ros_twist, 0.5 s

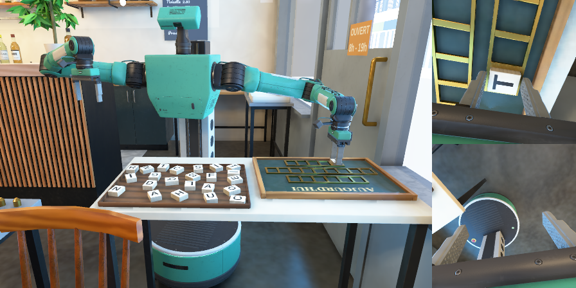R 387 -299 255, 0 0 -100, -18 -98 0, 110. L 278 704 35, 0 0 -100, -98 -22 0, 51. Base. Camera 1423 530 429, -92 -25 -30, -26 97 -1

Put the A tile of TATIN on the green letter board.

right_twist: {linear: {x: 0.000, y: 0.000, z: 0.000}, angular: {x: 0.00, y: 0.00, z: 0.00}}
right_gripper: {position: 0.110}
left_twist: {linear: {x: 0.002, y: -0.004, z: 0.031}, angular: {x: 0.00, y: 0.00, z: 0.00}}
left_gripper: {position: 0.051}
cmd_vel: {linear: {x: 0.000, y: 0.000}, angular: {z: 0.000}}
